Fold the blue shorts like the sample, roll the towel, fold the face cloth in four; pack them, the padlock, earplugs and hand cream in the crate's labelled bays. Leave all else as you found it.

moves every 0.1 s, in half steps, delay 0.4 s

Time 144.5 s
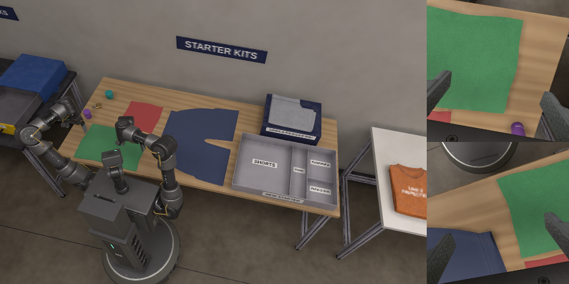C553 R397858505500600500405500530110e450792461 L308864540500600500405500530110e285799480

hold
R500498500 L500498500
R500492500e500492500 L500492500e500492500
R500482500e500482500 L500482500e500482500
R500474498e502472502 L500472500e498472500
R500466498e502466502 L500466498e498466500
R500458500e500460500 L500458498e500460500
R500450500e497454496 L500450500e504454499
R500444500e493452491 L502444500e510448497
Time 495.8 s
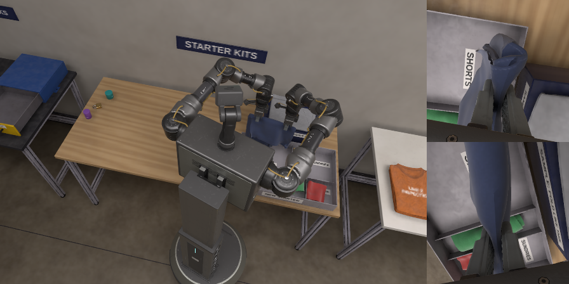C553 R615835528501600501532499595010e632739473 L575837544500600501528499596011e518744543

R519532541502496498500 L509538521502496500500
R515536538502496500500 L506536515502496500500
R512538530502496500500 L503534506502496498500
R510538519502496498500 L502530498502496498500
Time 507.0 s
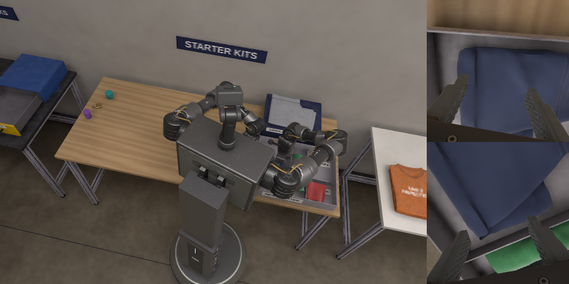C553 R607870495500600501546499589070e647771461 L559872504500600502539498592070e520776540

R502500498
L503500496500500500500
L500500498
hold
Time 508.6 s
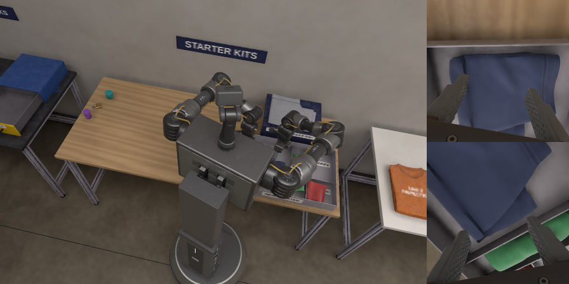C553 R606864504500600500553501585070e643766465 L557866512500600500545500589070e515770545

B503500529
R498500502 L498500502 B504500534
B504500540
B505500546
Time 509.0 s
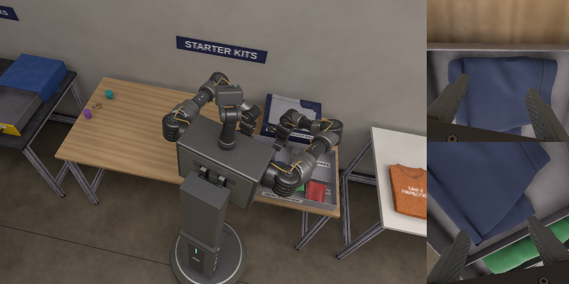C553 R603864508500600500550501587070e641766471 L553866514500600500541500591070e509770546

B505500551
B506500556
B506500561
L496500499 B507500565
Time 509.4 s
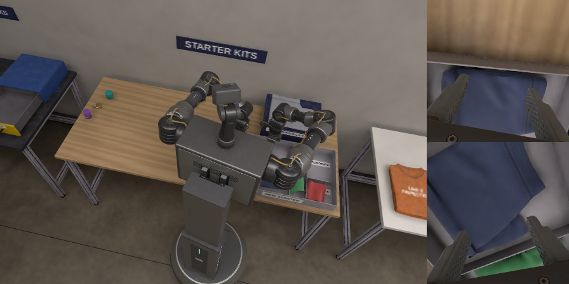C553 R593864519500600499540501592070e635766487 L543866520500600500531500595070e496770546

R498498500 B508500569
B508501572
R498500502 B508501576
B508501580
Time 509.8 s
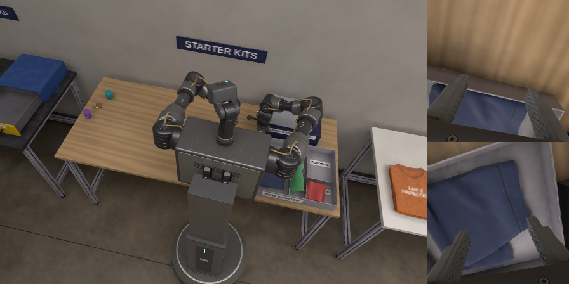C553 R578864532500600499526501597070e627766503 L529866525500600500517500599070e481770545

R498500500500498500500 B509501582
R498498498 B509501584
B509501587
B509501588
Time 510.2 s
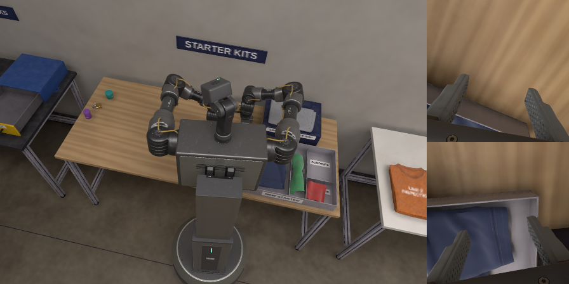C553 R554864547500600499505501600070e608766528 L507866529500600500496500600070e457770539

B510501590
B510501590
B510501590
B509501591
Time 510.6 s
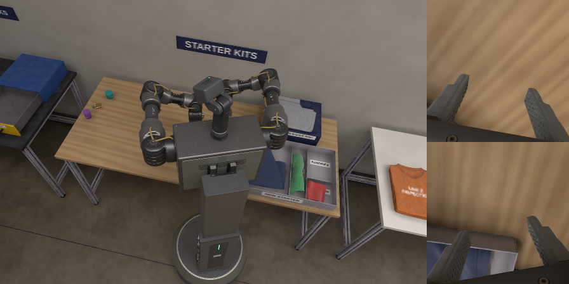C553 R518864557500600499477501597070e572766556 L478866528500600500468500595070e424770521

B509501591
B509501590
B510501589
B510501588
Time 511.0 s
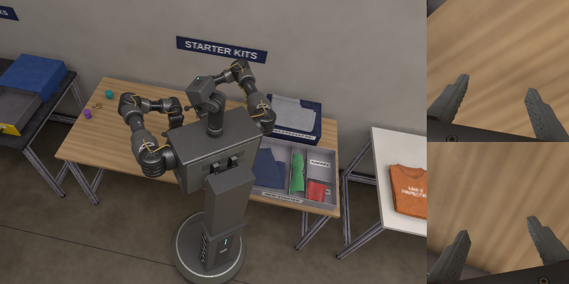C553 R483864558500600499453501588070e535766571 L452866519500600499445500584070e402770499

B509501586
B508501583
B508501581
B508501578
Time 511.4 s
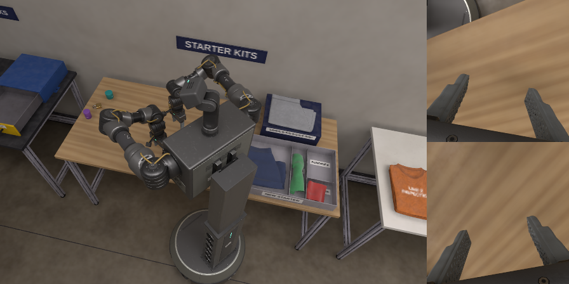C553 R450864550500600499432501573070e497766575 L430866504500600500426500567070e386770472

B508501574
B508501571
B507501567
B507501563
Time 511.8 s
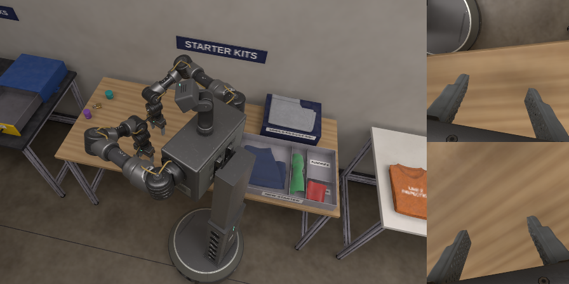C553 R423864535501600500417501555070e462766571 L413866486500600500412500548070e378770445

B506501557
L502498500 B505501553
B505501549
R502500502 B505501544
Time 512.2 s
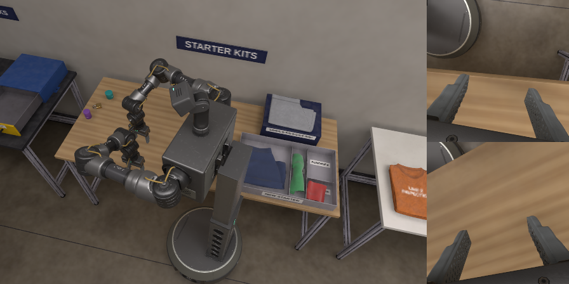C553 R404864521501600500408501540070e441766564 L404866471500600500405500532070e377770427

B504501538
B503501531
L502500502 B502501526
B502501520
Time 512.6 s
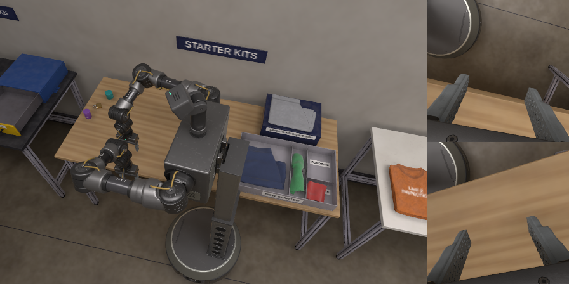C553 R391864506501600500403501526070e420766553 L398866456500600500402500517070e378770408

R504498503500502500500 B501501515
B501501509
L500500502 B501501503
B507501500
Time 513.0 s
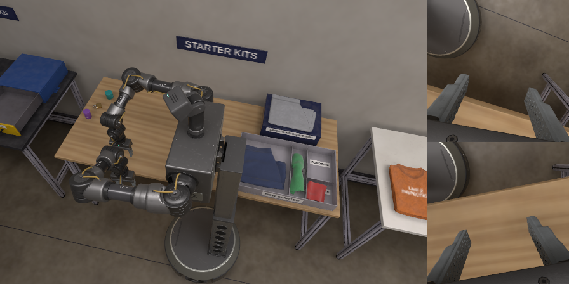C553 R384864496501600500401501517070e406766544 L395866447500600500400500508070e380770395

B516501499
B526500498
B535500494
B544500493
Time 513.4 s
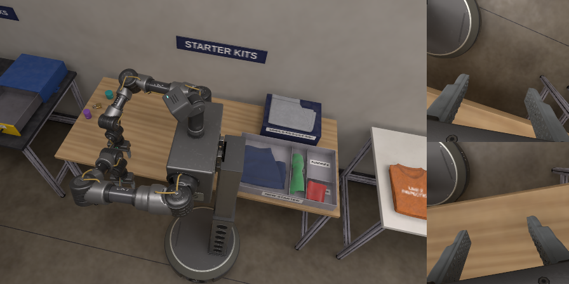C553 R383863494501600500401501516070e403766543 L395866445500600500400500506070e380770393

B552500494
R498502502 B558499494
B563499494
B567499495
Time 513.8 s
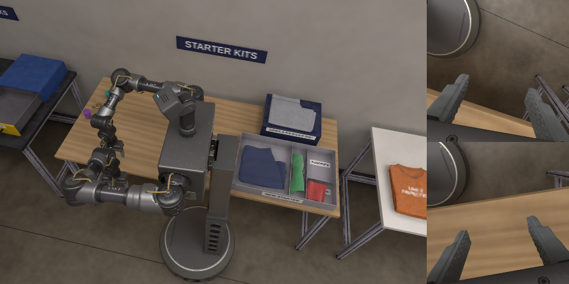C553 R372863494500600500401500515070e394766543 L384866446500600500400500506070e372770394

B569499497
B569499497
B568499498
B566499499
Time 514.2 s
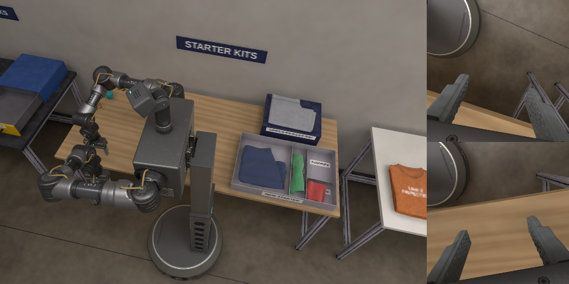C553 R348863498501600500401501516070e372766547 L360866450500600500400500506070e349770397

B563499499
B556499500
B551499501
B543499502
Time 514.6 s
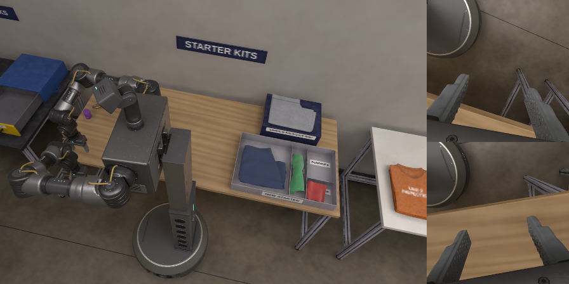C553 R316864503501600500401501516070e337766552 L328866454500600500400500507070e314770402

B535499502
B525499502
B515499502
B506499501
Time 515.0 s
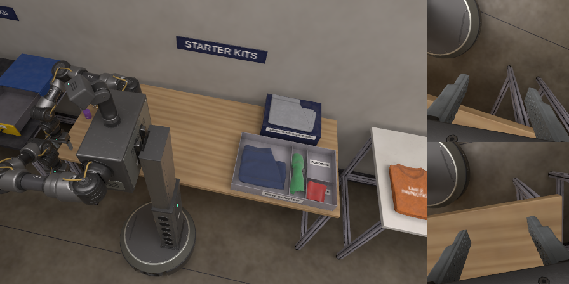C553 R295864506501600500401501516070e317766555 L307867458501600500400501507070e293770406

B503499495
B505499485
B510499473
R497504506 B514499463
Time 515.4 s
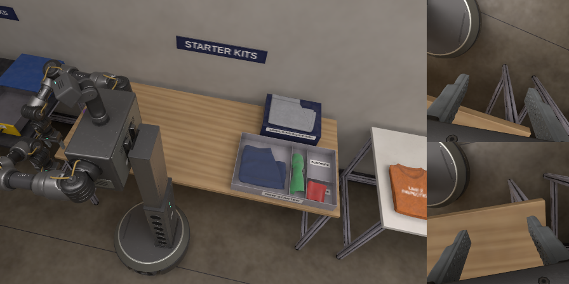C553 R287864507501600500401501516070e309766556 L299867459501600500400501507070e286770407

L495502505 B518498454
B522498446
R502498502 B525498439
L502500502 B527498435
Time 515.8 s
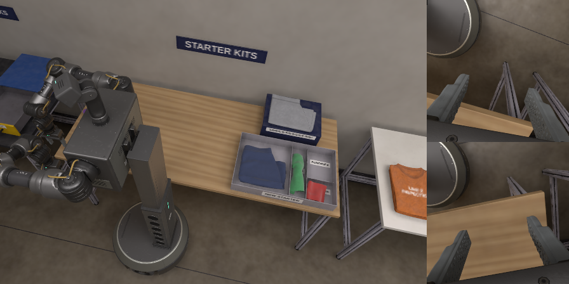C553 R289863513500600500402500521070e311766560 L298866464500600500401500512070e282770412

B529497427
L500500502500502500500 B531497423
B532497419
R501502504 B533497419
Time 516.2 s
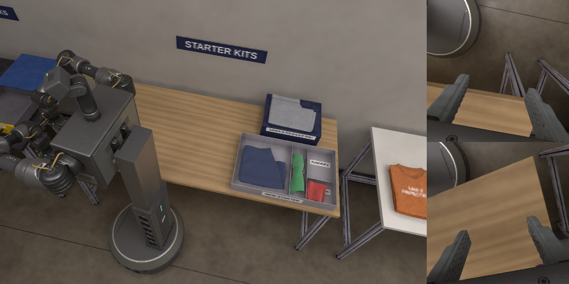C553 R292863537501600500408501540070e324766580 L292866487500600500405500531070e265770441

B533497417
B533497416
B532497418
B531497422
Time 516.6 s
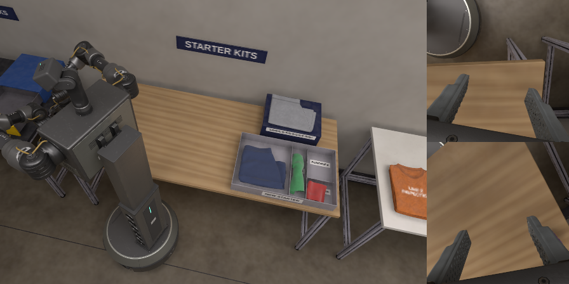C553 R302864565501600499420501560070e343766599 L290866516500600500415500553070e253770477

L502500500 B528497428
B526497433
R501498496 B523498441
B521498450
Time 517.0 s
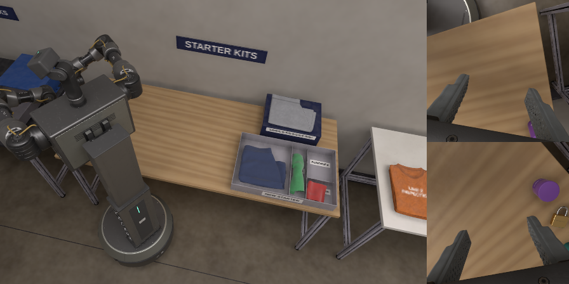C553 R316864587501600499434501575070e361766610 L294866542500600500428500569070e250770506

B517498458
B513498467
R498498498 L498500498 B509499476
R498498498 L499498496 B506499486
